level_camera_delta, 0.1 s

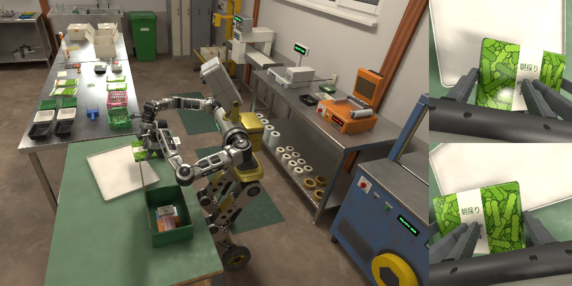R -361 897 1235, -22 91 -35, -44 23 87, 73. L -322 896 1137, -43 90 9, -27 -23 93, 73. Base. Camera 1880, 3 58 81, 100 -5 0

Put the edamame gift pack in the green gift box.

R541491479499508500499 L531490481501510500499 B500500500
